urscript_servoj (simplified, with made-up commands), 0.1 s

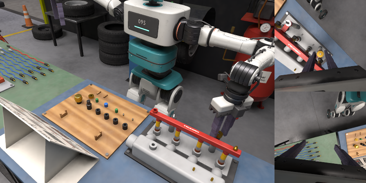R joints 162 75 -132 98 -70 116 -144, 350 -460 307, 0 0 -100, 26 97 0, 128. L joints 86 98 -81 101 91 -95 64, 328 553 115, 0 0 -100, -87 49 0, 38. Torso joints 390. Base. Camera 897 636 651, -61 -53 -60, -67 74 4
right: servoj([2.8220, 1.3119, -2.3048, 1.7028, -1.2244, 2.0175, -2.5190])
right: rq_move(0)
left: servoj([1.5001, 1.7038, -1.4174, 1.7654, 1.5915, -1.6525, 1.1217])
left: rq_move(179)
set_torso([0.390])
set_base([0.000, 0.000, 0.0000])

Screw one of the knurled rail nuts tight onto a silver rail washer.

left: servoj([1.4738, 1.7073, -1.3948, 1.7606, 1.6024, -1.6446, 1.5952])
